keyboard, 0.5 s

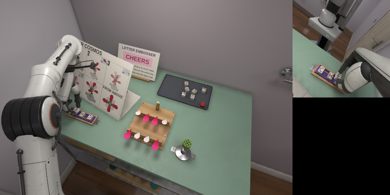R -350 685 478, 2 100 -1, -36 0 -93, 10, tips 23 43 177, 22 85 179, 9 63 92, -15 60 81, -31 58 74. Base. Camera 1634, 0 78 62, 100 0 0

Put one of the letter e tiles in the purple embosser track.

> a1 f3 e1 x10 thumb 1 2 -1
